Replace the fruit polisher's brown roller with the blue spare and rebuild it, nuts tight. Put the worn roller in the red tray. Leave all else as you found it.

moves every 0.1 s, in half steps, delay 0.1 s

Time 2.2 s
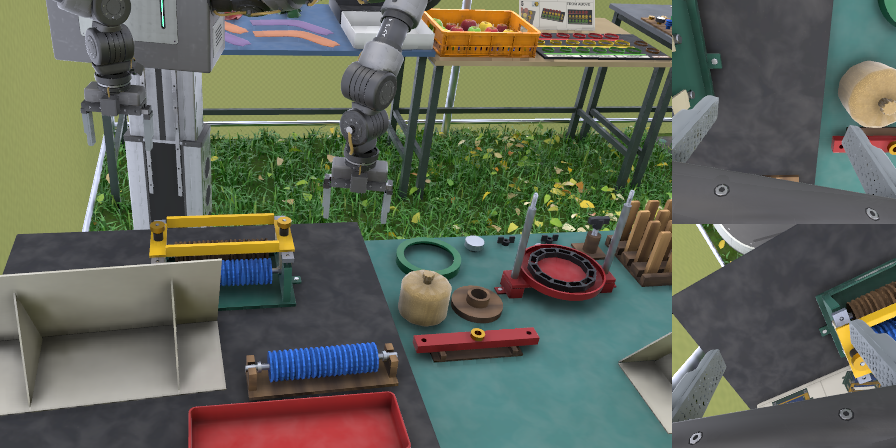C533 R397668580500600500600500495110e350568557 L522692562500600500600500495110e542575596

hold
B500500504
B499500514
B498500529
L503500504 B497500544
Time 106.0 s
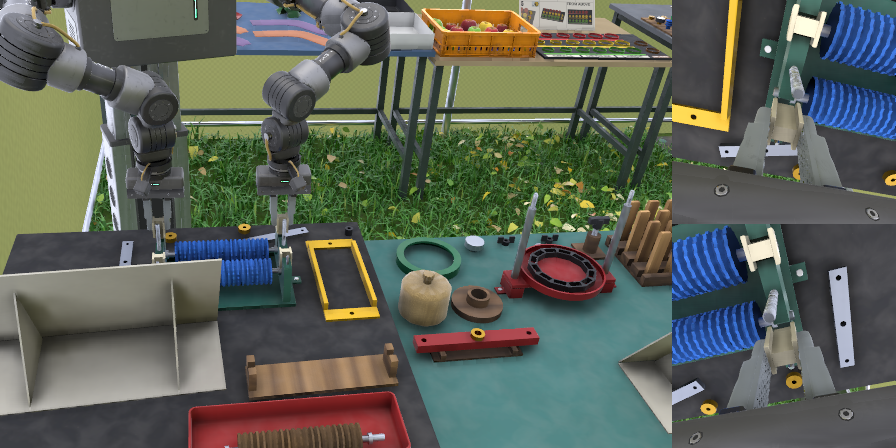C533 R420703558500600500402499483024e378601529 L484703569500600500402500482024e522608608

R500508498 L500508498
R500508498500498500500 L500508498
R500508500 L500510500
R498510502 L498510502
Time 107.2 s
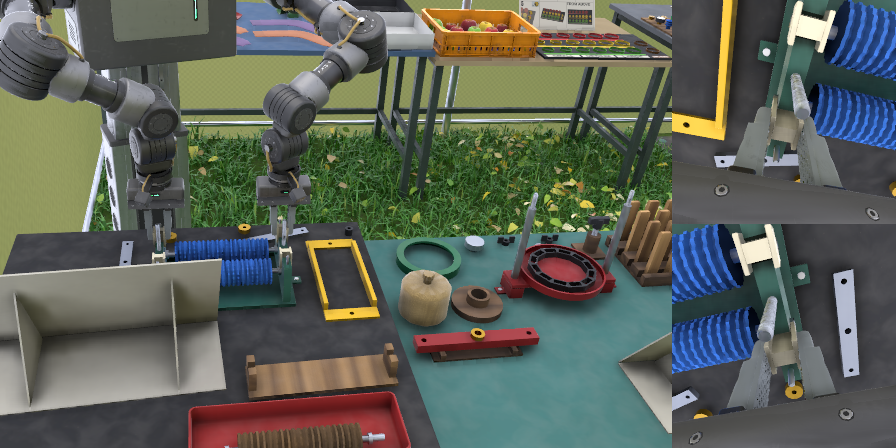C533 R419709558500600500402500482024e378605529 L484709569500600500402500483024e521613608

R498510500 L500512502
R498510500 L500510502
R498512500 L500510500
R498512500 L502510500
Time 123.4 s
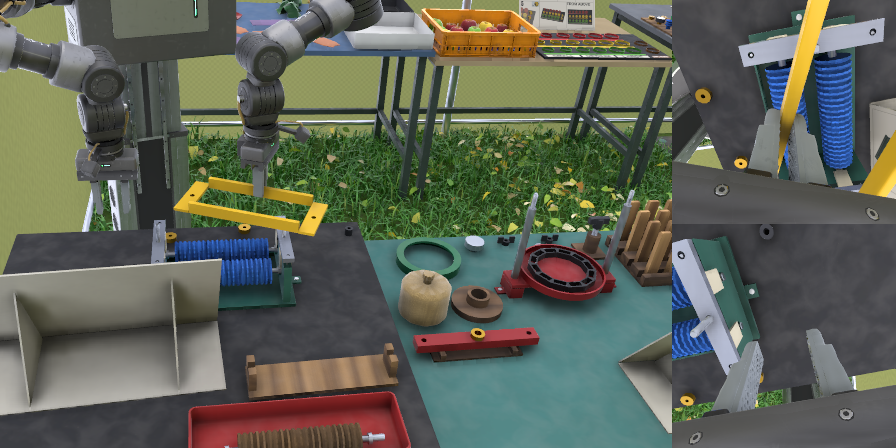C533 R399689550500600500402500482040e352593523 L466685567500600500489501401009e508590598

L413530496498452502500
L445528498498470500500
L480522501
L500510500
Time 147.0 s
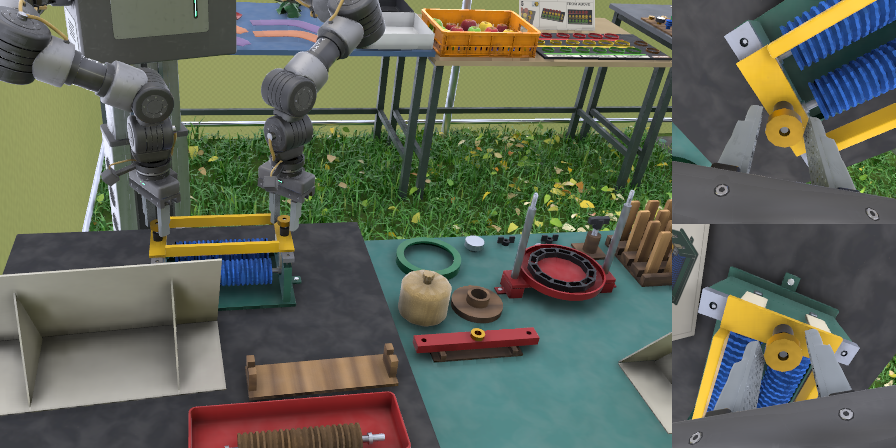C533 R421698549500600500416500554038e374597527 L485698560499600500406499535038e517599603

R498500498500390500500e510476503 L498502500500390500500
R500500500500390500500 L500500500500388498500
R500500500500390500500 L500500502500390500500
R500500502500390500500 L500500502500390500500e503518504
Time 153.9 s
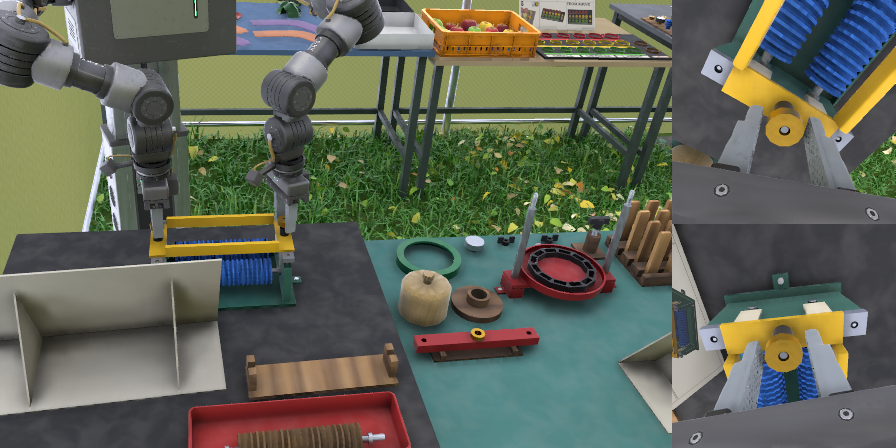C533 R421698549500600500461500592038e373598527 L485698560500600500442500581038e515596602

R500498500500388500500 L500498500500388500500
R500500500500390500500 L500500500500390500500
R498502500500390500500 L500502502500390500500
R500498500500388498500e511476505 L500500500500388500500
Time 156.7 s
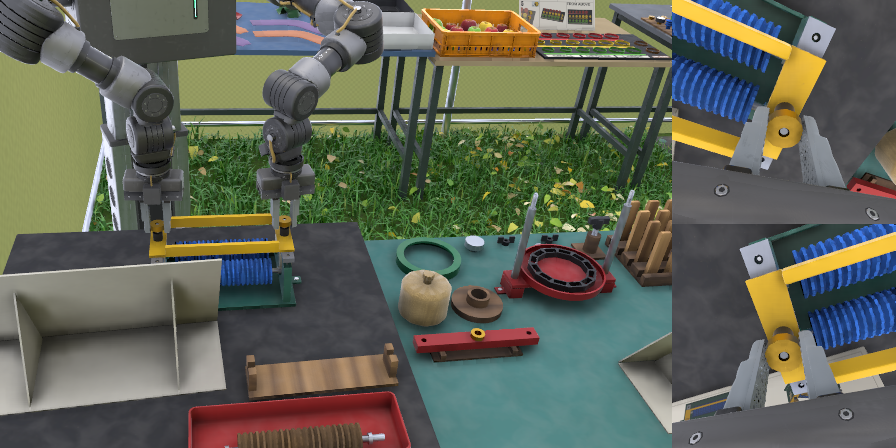C533 R421698549500600500599500511027e379589529 L485698560500600500594500533027e518607605

hold
R498500500500544500500 L500500500500544500500e497486496
R498500500500588500500 L500500500500588500500
R498500500500610500500 L500500500500610500500
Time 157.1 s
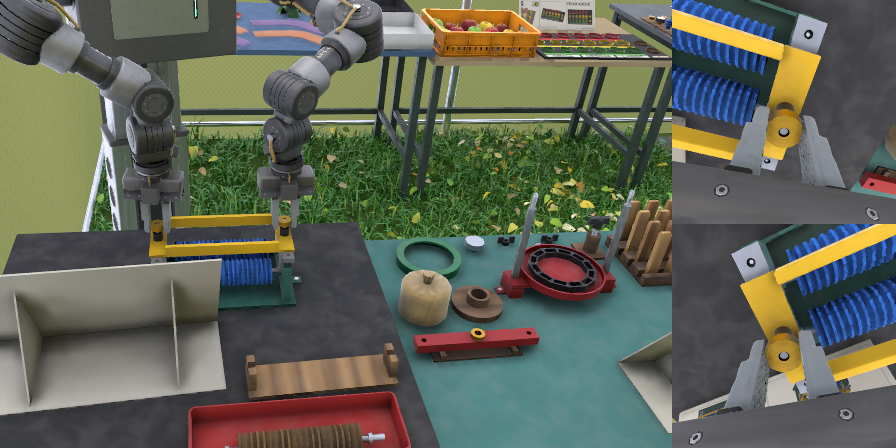C533 R421698549500600500600500492027e378590529 L485698560500600500599500514027e518606605

R498500500500612500500 L500500500500612500500e495472495
R498500500500610500500 L500500500500610500500
R498500500500610500500 L500500500500610500500
R498500500500610500500 L500500500500610500500
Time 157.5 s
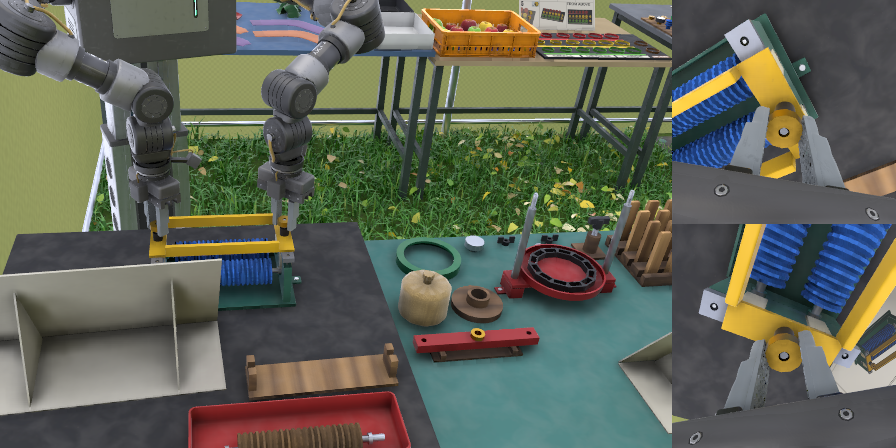C533 R421698549500600500557500418027e375595528 L485698560500600500574500433027e517599603

R498500500500612500500e492516497 L500500500500610500500e491474491
R498500500500612500500 L500500500500612500500
R498500500500612500500 L500500500500612500500
R498500500500612500500 L500500500500612500500e486468490
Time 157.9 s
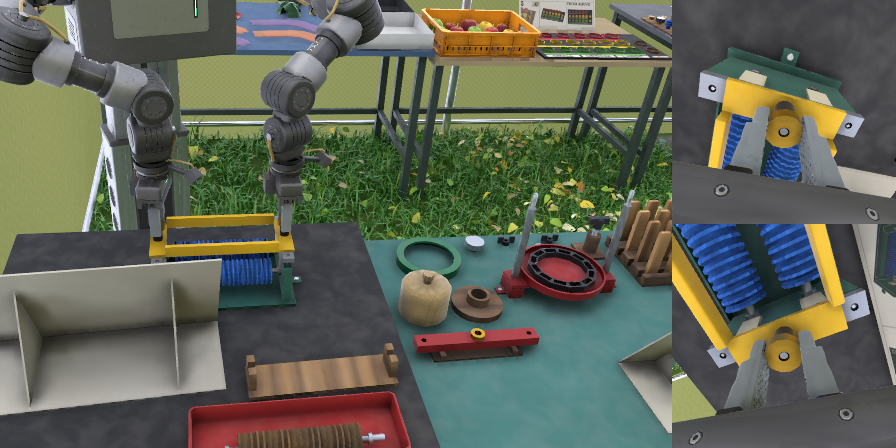C533 R421698548500600500483500401027e373599527 L485698560500600500505500400027e515594602

R498500500500612500500 L500500500500612500500
R498500500500612500500 L500500500500612500500e495488497
R498500500500610500500 L500500500500610500500e502506502
R498500500500612500500 L500500500500610500500
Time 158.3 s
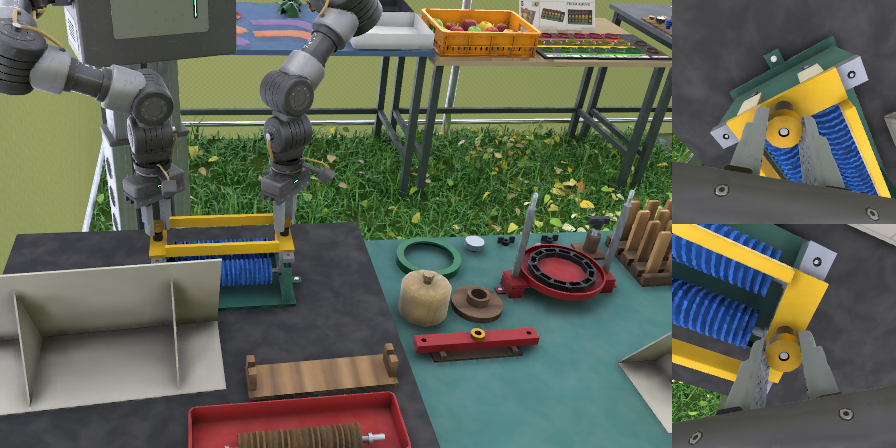C533 R421698548500600500418500442027e371603527 L485699560500600500433500426027e513591601

R498500502500612500500e498502500 L500500500500610500500e502500502
R498500500500610500500e502492500 L500500500500610500500
R498500502500610500500 L500500500500612500500e504502501
R498500502500612500500e496502499 L500500500500612500500
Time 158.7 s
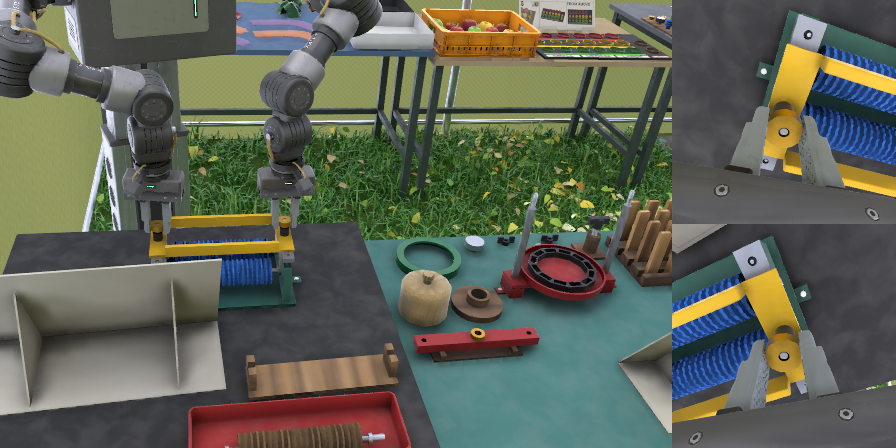C533 R421698548500600500402500517027e371604527 L485699560500600500400500495027e512591600

R498500502500612500500e502494500 L500500500500610500500e504504501
R498500502500610500500 L500500500498610500500e505506503
R498500502500610500500 L500500500498612500500e502500502
R498500500500612500500e500496500 L500500500500612500500e500498500
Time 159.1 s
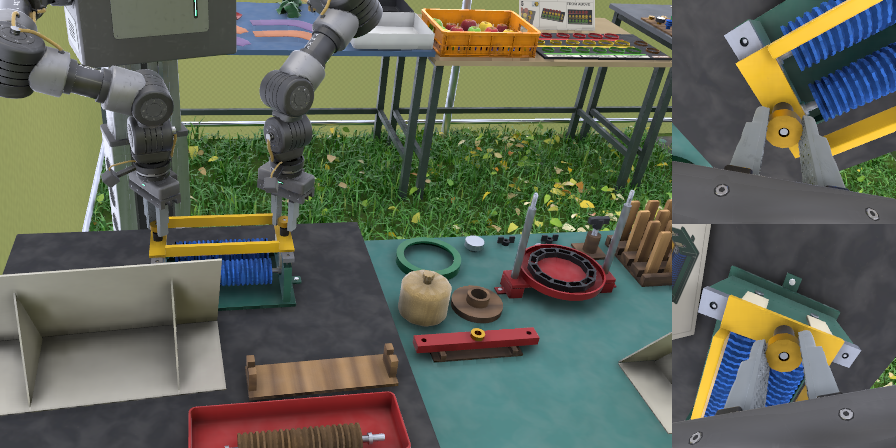C533 R421698548500600500443500582027e371605527 L485699560500600500426500567027e513591600

R498500500500612500500 L500500500500612500500e502496500
R498500500500610500500 L500500500498612500500e502500502
R498500500500610500500e500500500 L500500500500612500500
R498500500500612500500e504490499 L500500500500610500500e495488497
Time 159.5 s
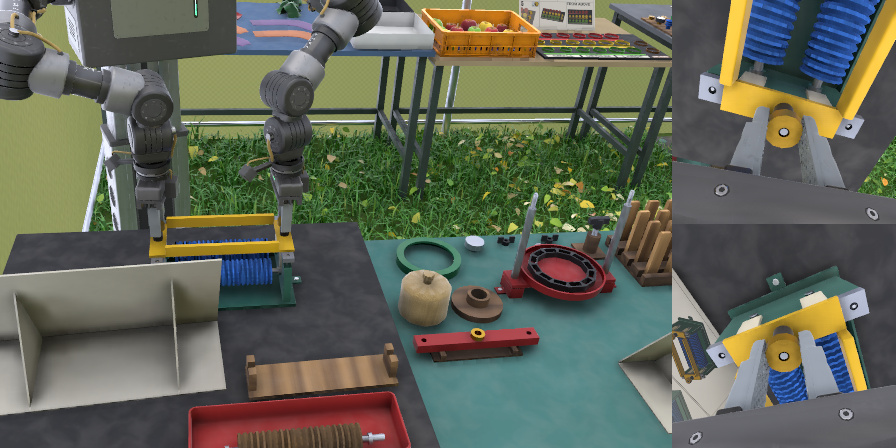C533 R421698548500600500517500598027e371605527 L485699560500600500496500600027e512590600

R498500500500604500500 L500500500498604500500
R498500500500568500500 L502500500500568500500
R498500500500528500515 L502500500500528500515
R498500500500504500511 L502500500500504500511
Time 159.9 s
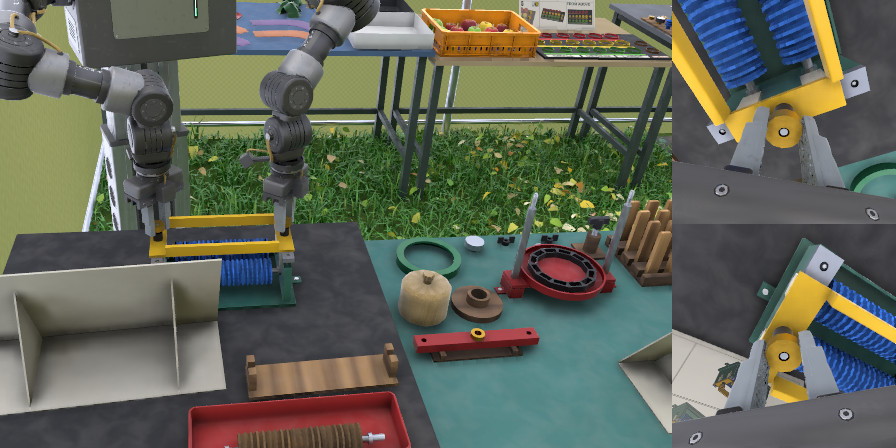C533 R421699548500600500563500578027e371605527 L485699560500600500544500590027e511588599

hold
L500500500
R502500500500492500500 L498500500500492500500
R502500502500456500500 L498500500500456500500
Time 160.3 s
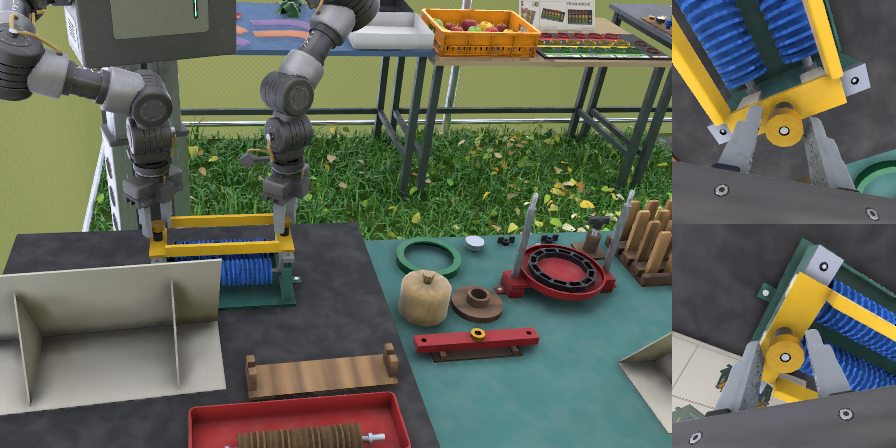C533 R421699548500600500562500578038e370605527 L485699560500600500543500590038e511588599

R500500502500416500500e508482501 L500500502500416500500
R500498500500394500500 L500500502500394500500
R500498500500390500500 L502500500500390500500
R500500502500390500500e506482501 L500500500500390500500
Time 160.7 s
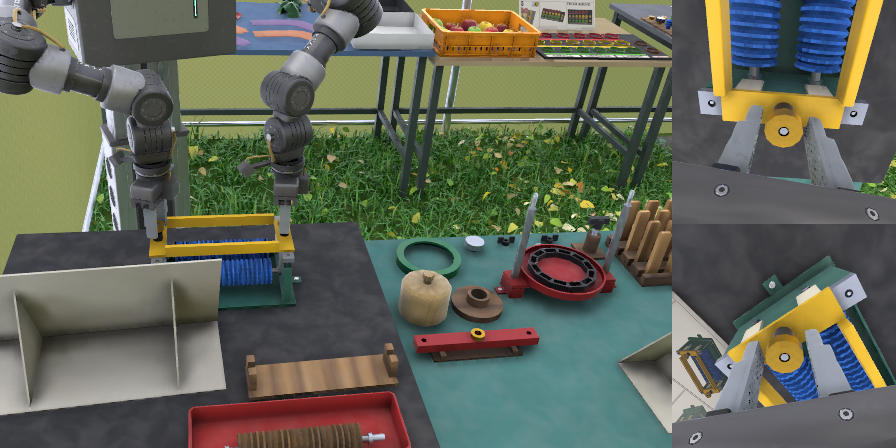C533 R421699549500600500499500600038e372601527 L485699560499600500477500597038e514593601

R500500500500390500500 L500500500500390500500
R500500500500388500500e510474503 L498500500500388498500
R500500500500388500500 L498502500500388500500
R500498500500388500500 L500500500500388500500
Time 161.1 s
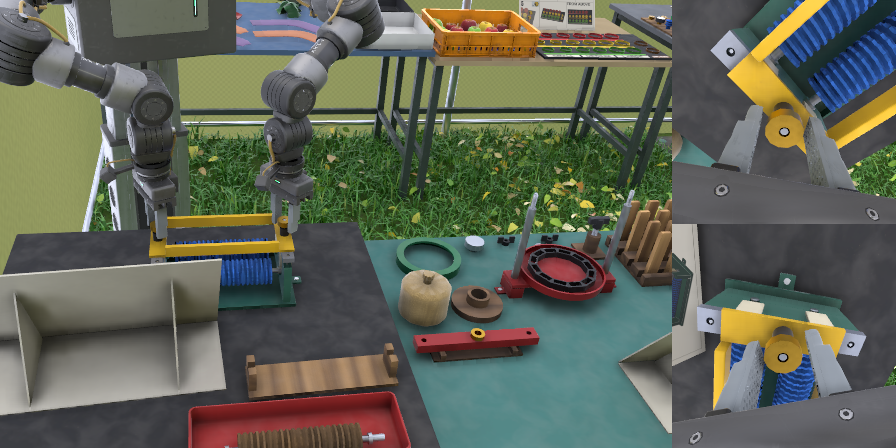C533 R421699548500600500429500570038e374597528 L485699560500600500415500552038e516599603

R500500500500390500500 L502500500500390500500
R500500500500390500500e511478505 L500500500500390500500e505518505
R500500500500390500500 L498500500500390500500
R500498500500388500500 L498500502500388500500
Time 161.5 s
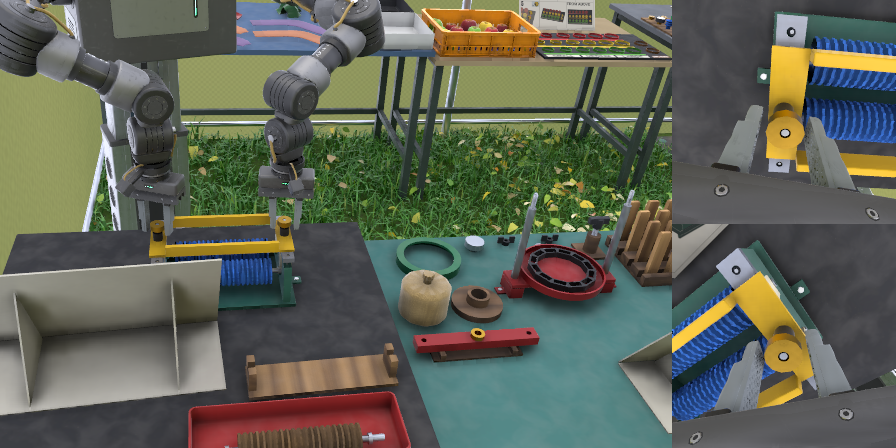C533 R421699549500600500400500499038e377593528 L485699560500600500403500477038e518603604

R500498500500388500500 L500500500500388500500
R500500502502390500500e500496500 L502500500500390500500e500504500
R500500500502388500500 L500500500500390500500
R500500500500390498500e496502499 L498498498500390500500e497494496
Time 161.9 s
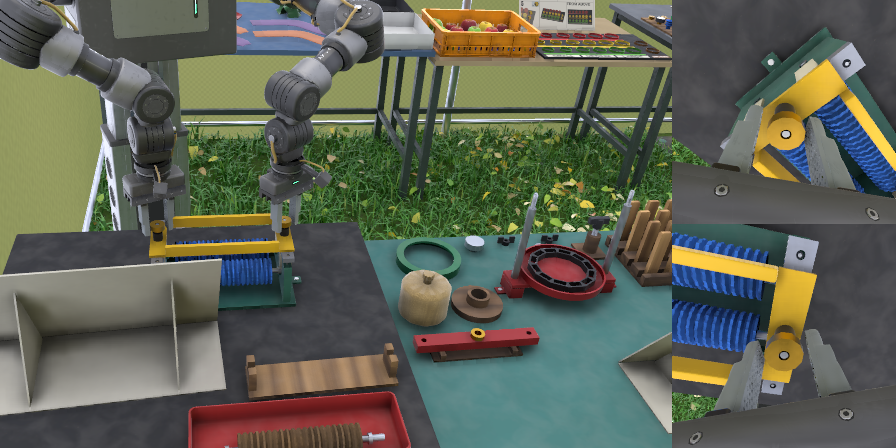C533 R421699549499600500423500436038e378591529 L486699560500600500439500421038e518606605

R500500500500390498500e493502497 L498500500500388500500
R498500500500390500500 L500498500500388500500e500494500
R500498500500390500500e502496500 L500500502500390502500e500498498
R502498502500388500500e496504501 L500498500500390500500e495490497
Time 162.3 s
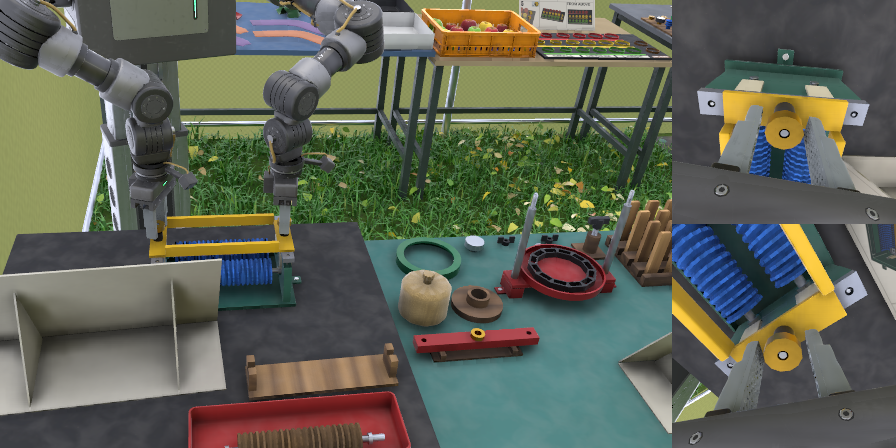C533 R421698548500600500491500400038e377591529 L485699560500600499514499401038e518606605

R498502502500390500500 L498502502502390500500
R500500498500388500500e496502501 L498498500500388500500e500502502
R500500498500388500500 L500500500500388502500e502500502
R500500500500388500500e500496500 L502500500500388500500e497492496
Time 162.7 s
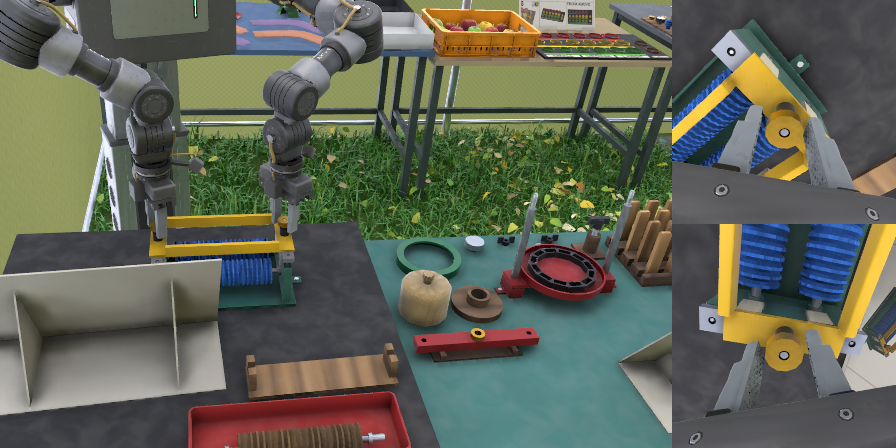C533 R421699548500600500564500423038e377591529 L485699560500600500580500439038e518606605

R500498502500390500500e496502499 L500500500500390500500e498500498
R500500502500390500500 L500500500500390500500
R500500500500396500500 L500500500500396500500e503518506
R500500500500432500500 L500500502500434500500
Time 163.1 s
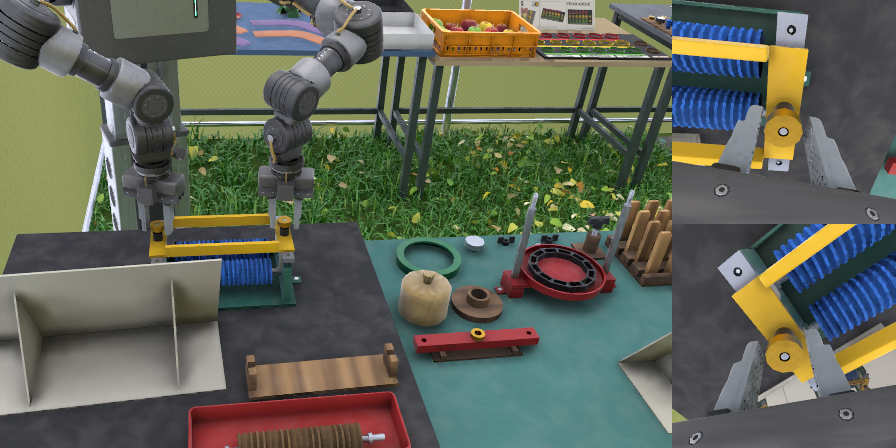C533 R421699549500600500600500499038e378590529 L485699560500600500598500521038e518608605

L500500502500472500500
hold
R500500500500500500462 L498500500500500500462
hold
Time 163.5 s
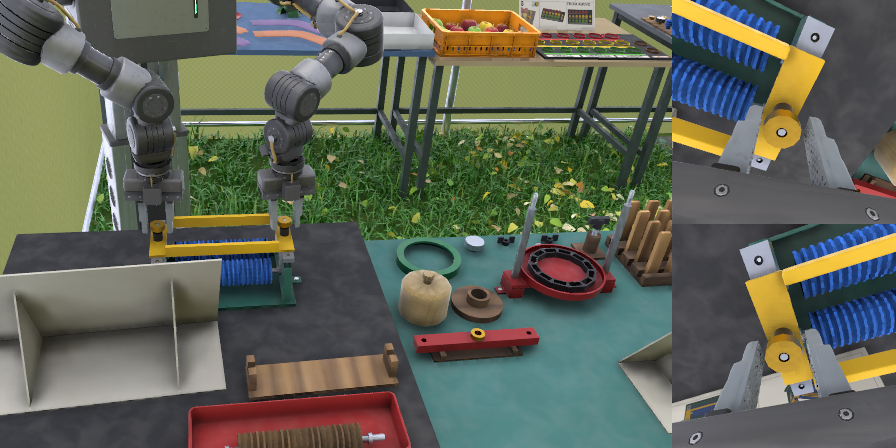C533 R421699549500600500599500511038e378590529 L486699560500600500594500533038e518608605

hold
hold
hold
hold
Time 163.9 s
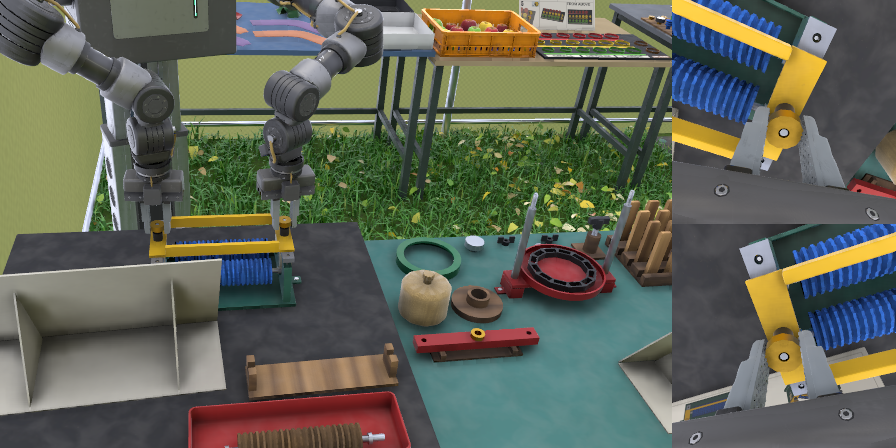C533 R421699549500600500599500512027e378590529 L485699560500600500594500533027e518608605

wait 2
R498500500500544500500 L502500500500544500500
R498500500500588500500 L502500500500588500500
R498500500500610500500 L500500500500612500500e495472491
R498500500500612500500 L500500500500612500500
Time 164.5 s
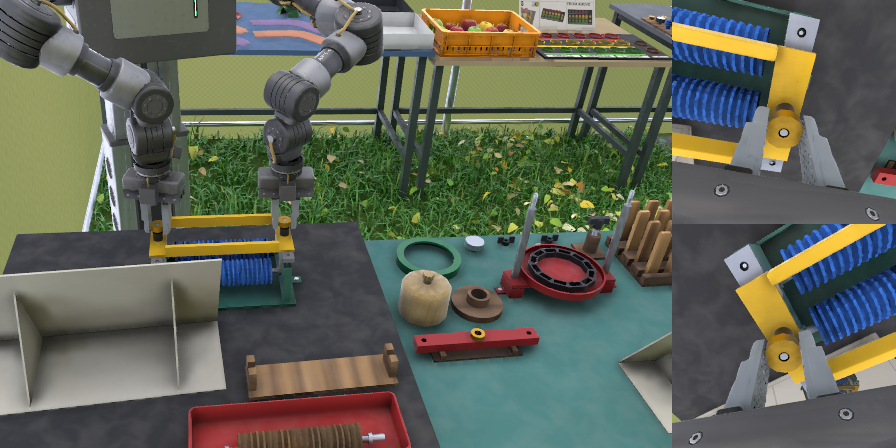C533 R421699549500600500599500483027e377592529 L485699560500600500600500505027e518607605

R498500500500612500500 L500500500500610500500
R498500500500612500500 L500500500500612500500
R498500500500612500500e490516497 L500500500500612500500e493472493
R498500500500612500500 L500500500500612500500
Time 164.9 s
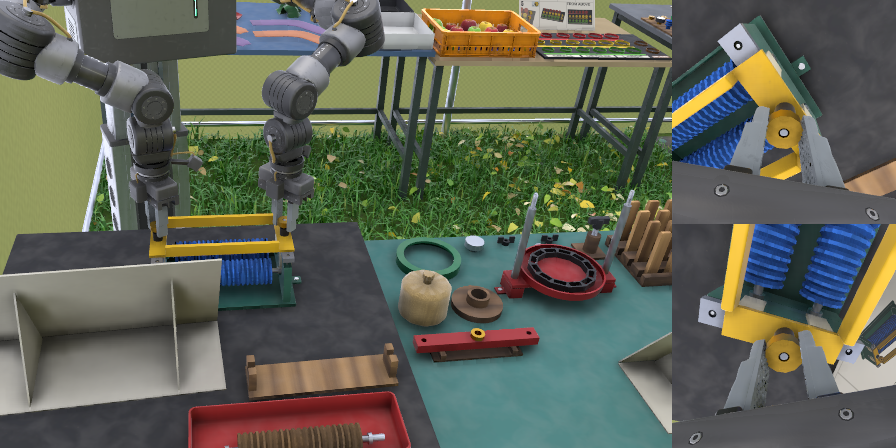C533 R421699549500600500549500413027e374597528 L485699560500600500567500426027e517600603

R498500500500612500500 L500500500500612500500
R498500500500612500500 L500500500500612500500
R498500500500612500500 L500500500500612500500e488470490
R498500500500610500500 L500500500500610500500
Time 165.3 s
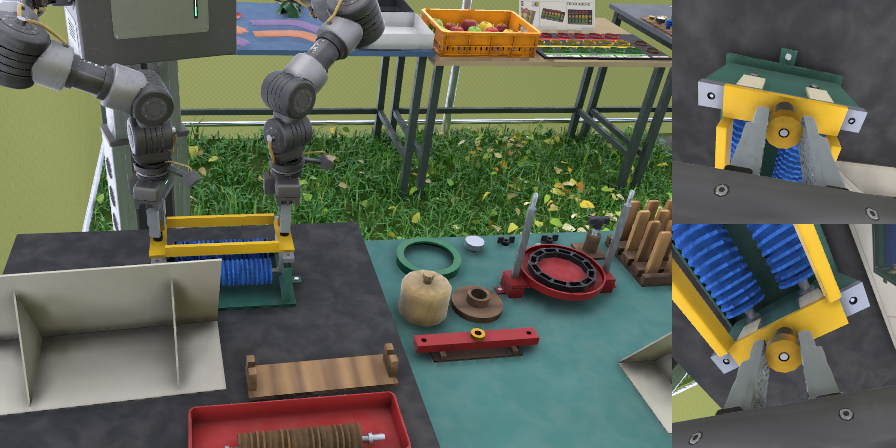C533 R421699548500600500473500404027e372601527 L485699560500600500495500400027e515595601

R498500500500612500500 L500500500500612500500
R498500500500612500500e494512499 L500500500500612500500e495486495
R498500500500612500500 L500500500500612500500
R498500502500612500500e500498500 L500500500500612500500e502498500
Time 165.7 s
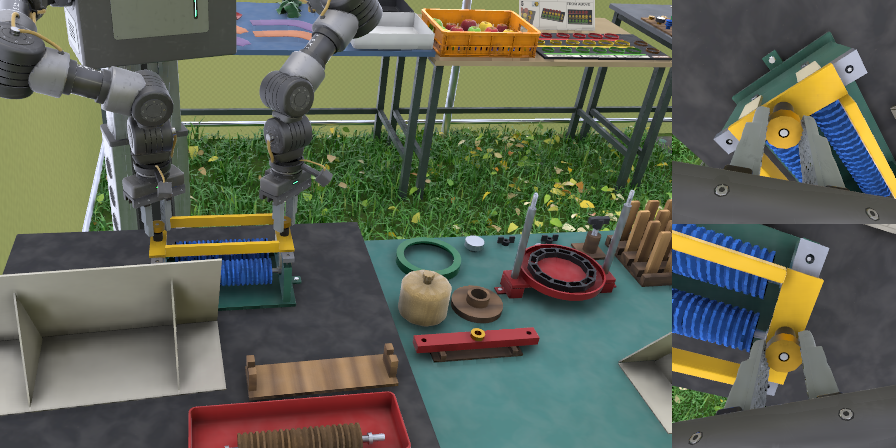C533 R421699548500600500413500451027e371605527 L485699560500600500426500433027e512591600

R498500502500610500500 L500500500500610500500e507508503
R498500502500610500500e500502500 L500500500498610500500
R498500502500610500500e500498500 L500500500498610500500e498498500
R498500502500610500500e502492500 L500500500500612500500e502500500
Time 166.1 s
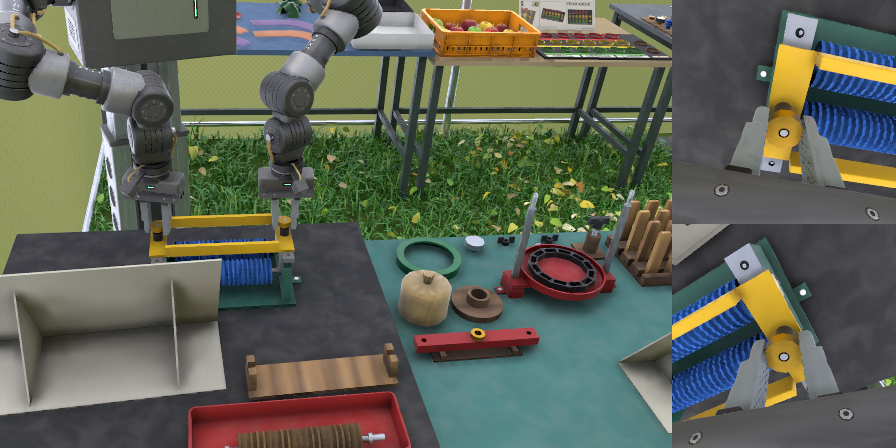C533 R421699548500600500402500518027e371605527 L485699560500600500400500495027e513591600

R498500502500612500500 L500500500500612500500e504504501
R498500502502612500500e500498500 L500500500500612500500e500500500
R498500500502612500500e502494500 L500500500500610500500e502500500
R498500500500610500500 L500500500498610500500e502500502
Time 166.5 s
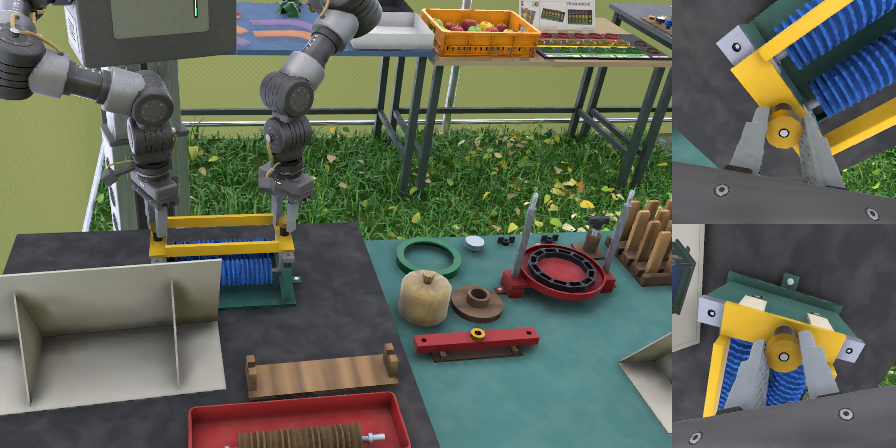C533 R421699548500600500443500582027e371604527 L485699560500600500426500568027e513591600

R498500500500610500500e498508500 L502500500500612500500e502496500
R498500500500610500500e502498500 L502500500500612500500e502502500
R498500500500612500500 L502500500500612500500
R498500500500606500500e498506500 L502500500500604500500
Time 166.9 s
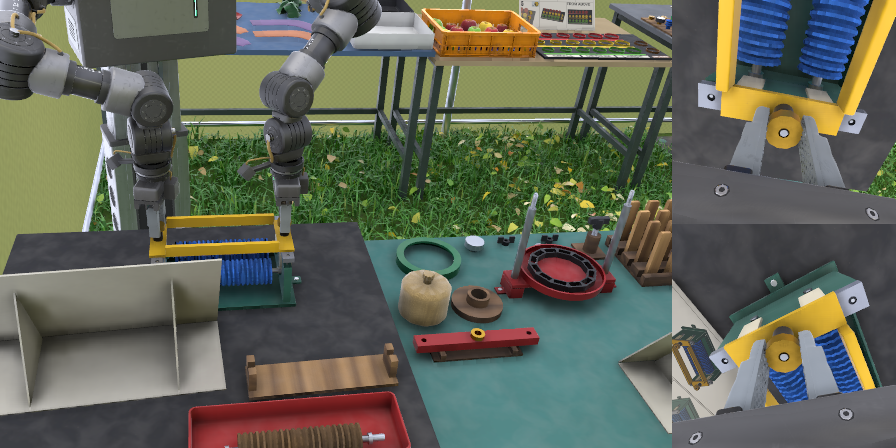C533 R421699548500600500527500596027e371604527 L485699560500600500505500600027e512591600

R498500500502568500500 L502500500500568500500e498490498
R498500500500528500515 L502500500500528500515
R498500500500504500511 L502500500500504500511
hold
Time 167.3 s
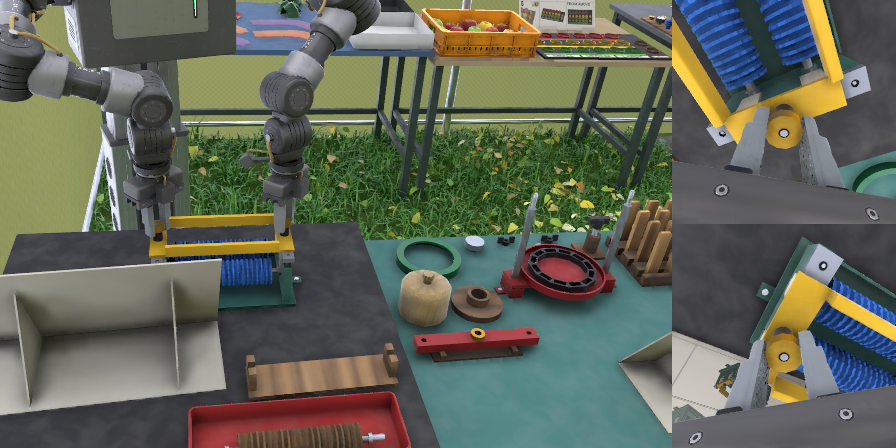C533 R421699548500600500563500578027e371605527 L485699560500600500544500590027e512590600

hold
R500500502500492500500 L498500502500492500500
R502500502500456500500 L498500502500456500500
R502498500500416500500 L500500500500416500500
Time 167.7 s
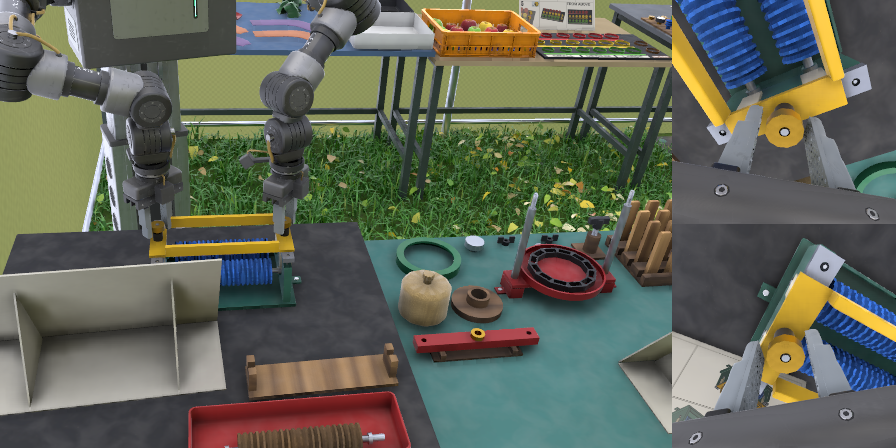C533 R421699548500600500561500579038e370605527 L485699560500600500542500591038e512590600

R500498500500394500500e508480501 L500500500500394500500
R500500500500390500500 L500500500500390500500
R500500500500390500500 L498500500500390500500
R500500500500388500500e512476502 L500500500500390500500
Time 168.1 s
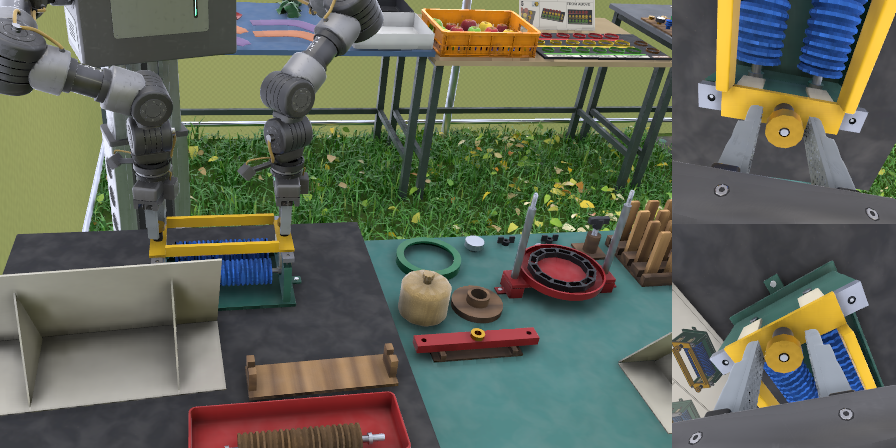C533 R421699549500600500490500599038e372602527 L485699560500600500468500595038e515596602

R500498500500388500500 L500500500500390500500
R500498502500388500500 L500500500500388500500
R500498500500388500500 L500500500500388500500
R500500500500390500500 L500500500500390500500e505520505
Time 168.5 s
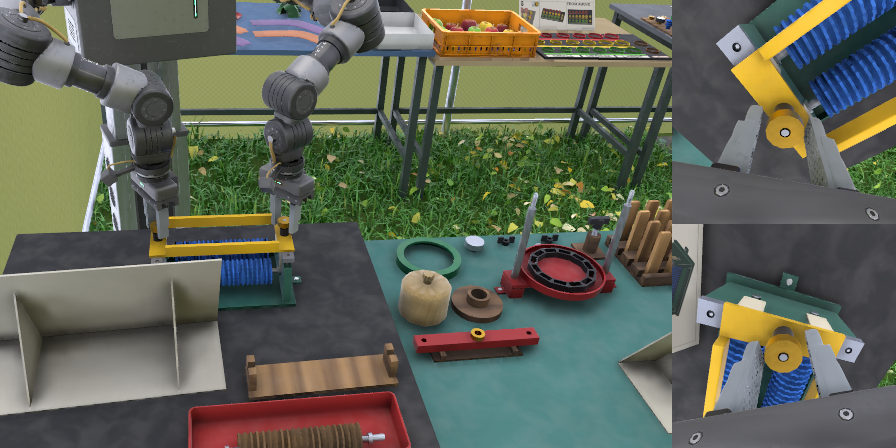C533 R421699549500600500428500570038e374598528 L485699560500600500415500552038e517601603

R500500500500390498500 L498500500500390500500
R500500500500390498500e513476506 L498500500500388498500
R498500500500390500500 L500500502500390500500e502516502
R500498500500388500500 L502500500500388500500e500504500
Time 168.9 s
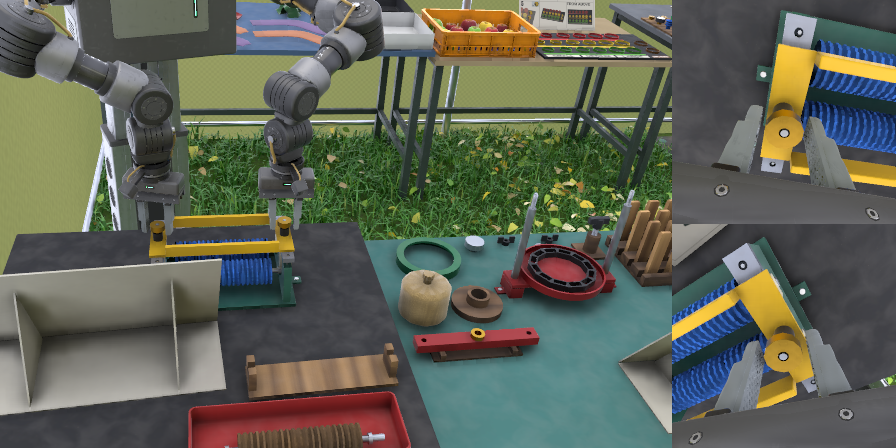C533 R421699549500600500401500490038e377593529 L485699560500600500405500468038e518606605

R500498500500388500500e506492501 L502498500500388500500e500500500
R500500500500390500500e496504499 L498500500500390500500e498498498
R498502500500388500500 L498500500500390500500e500500500
R500500500500388500500e498502498 L498500500500390500500e500496500
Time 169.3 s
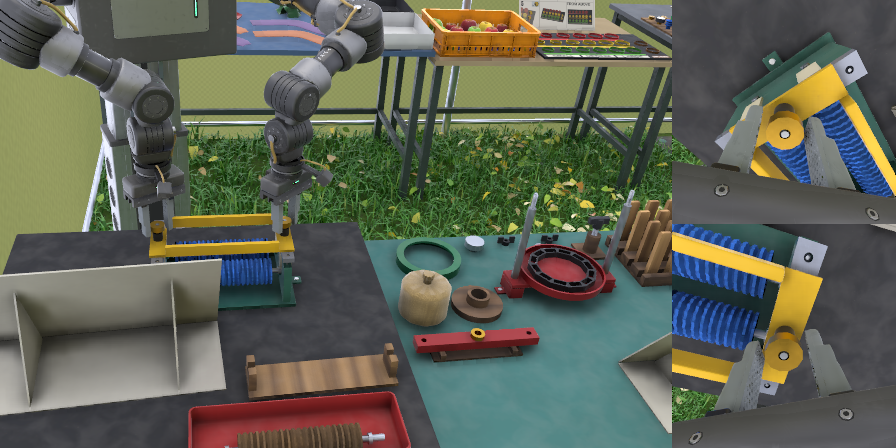C533 R421699549500600500437500422038e377591529 L485699560500600500456500410038e518606605

R502498500500388500500 L500500502500388500500
R500500502500390500500 L500500502500388500500e500498500
R500500500500390500500e498502498 L500500500500388502500
R500500500502390500500 L500498498500390500500e498492498
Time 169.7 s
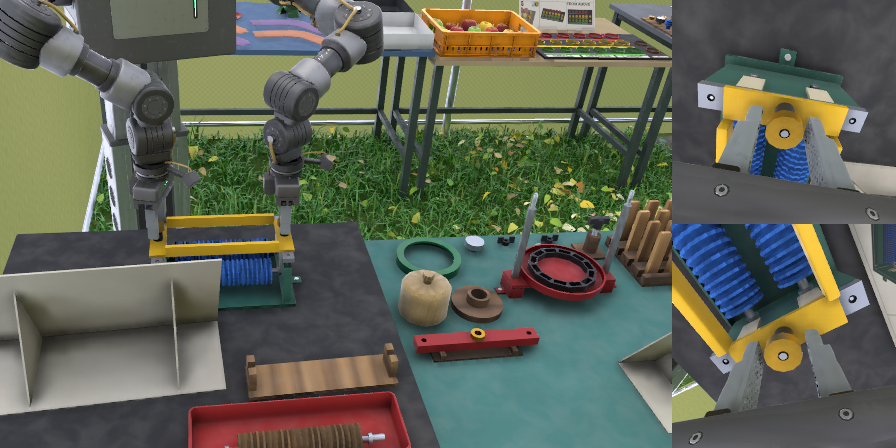C533 R421699549500600500501500400038e378591529 L485699560500600500523500403038e518606605

R498500498502388500500 L500500500500388500500
R500500500500388500500e498504500 L498500500500388500500e500502500
R500498500500390500500 L500498502500390502500e500500498
R500500502500390500500 L500500500500390502500e497496496
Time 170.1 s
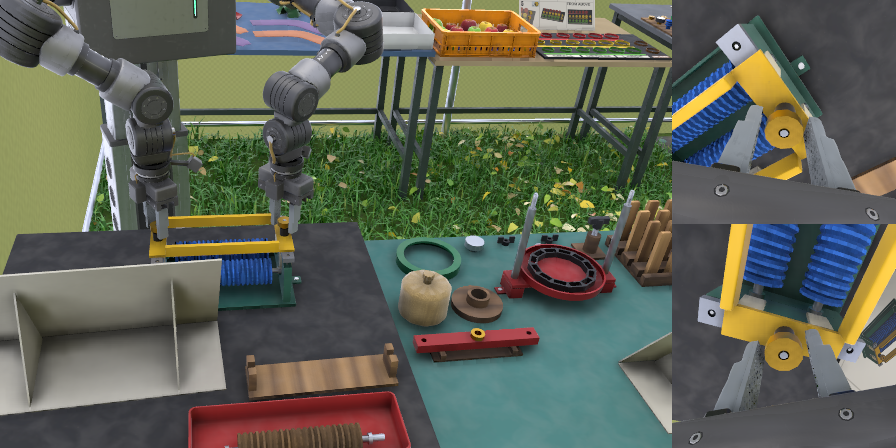C533 R421699548500600500578500437038e377591529 L485699560500600500590500456038e518606605

R500500500500388498500 L500500500500388500500e500498500
R498500500500396500500 L500500500500396500500
R498500500500432500500 L500500502500432500500
R502498500500472500500
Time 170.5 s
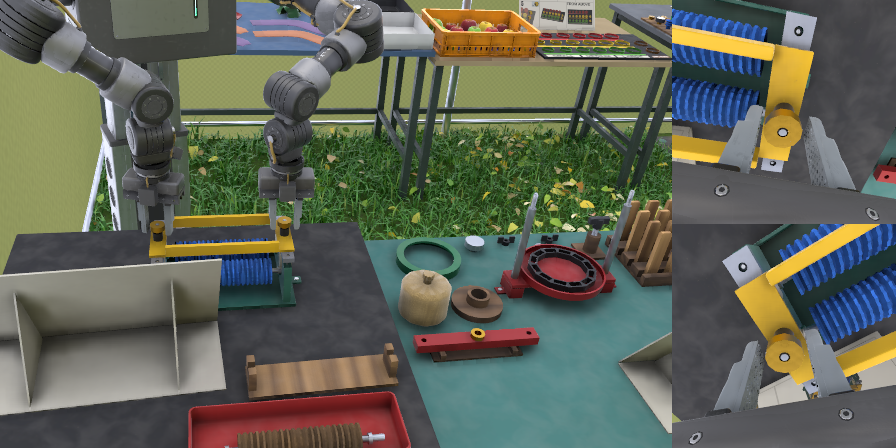C533 R421699549500600500600500499038e379589530 L485699560500600500598500521038e518607605

L500498500500496500500
R500500500500500500462 L498500500500500500462
hold
hold
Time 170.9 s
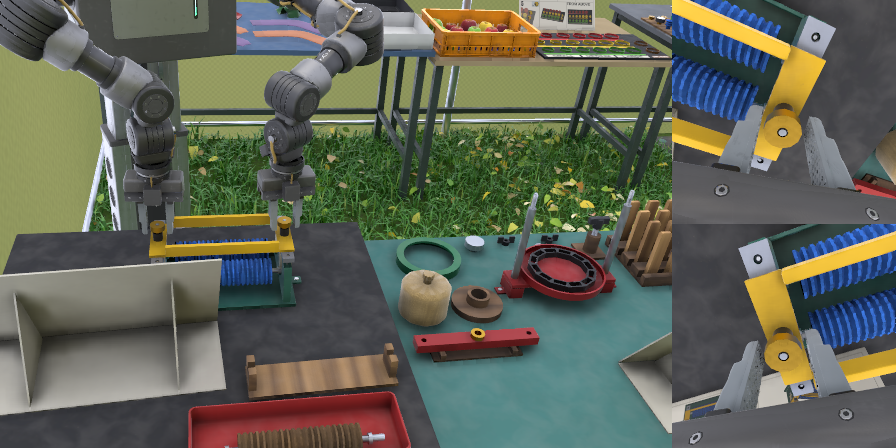C533 R421699548500600500599500511030e380588530 L485699560500600500594500533038e518608605

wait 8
L502498502
hold
hold
R498500500500546500500 L502498502500546500500
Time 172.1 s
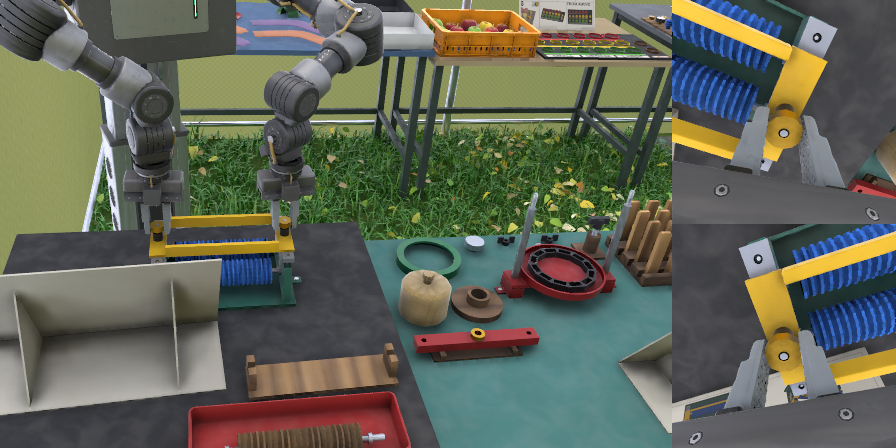C533 R421699548500600500599500511027e380588530 L485699560500600500594500533027e518608605

R498500502500590500500 L502498502500590500500e497476494
R498500502500612500500 L502500502500614500500
R498500502500616500500 L500500502500618500500
R498500502500618500500 L502500502500616500500e492472489
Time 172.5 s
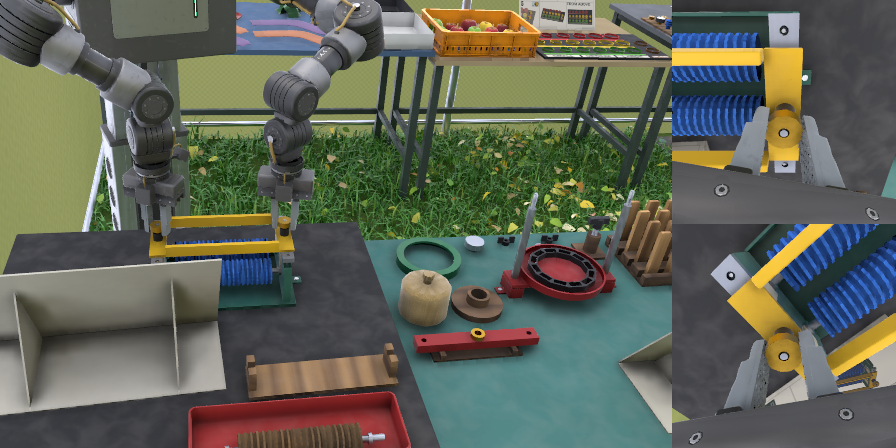C533 R421699548500600500589500453027e377592529 L485699560500600500597500474027e518603604

R500500502500618500500 L502500502500616500500
R500500502500616500500e491520495 L502500502500616498500
R500500500500616500500 L500500502500618498500
R500500500500616500500 L500500502500616500500e488472490
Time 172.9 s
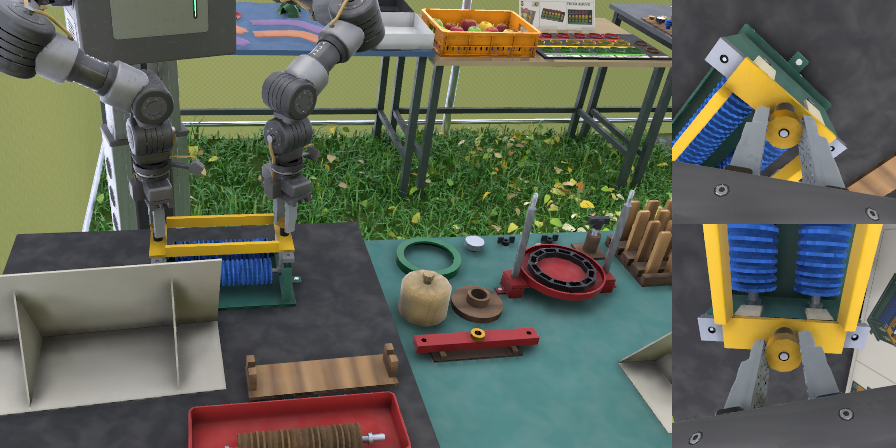C533 R421699548500600500526500403027e375596528 L485699560500600500547500412027e516598602

R500500500500614500500 L500500502500614500500
R500500500500616500500 L500500502500616498500
R500500500500616500500 L500500502500616500500
R498500500500614500500e492516497 L500500502500614500500e495484495
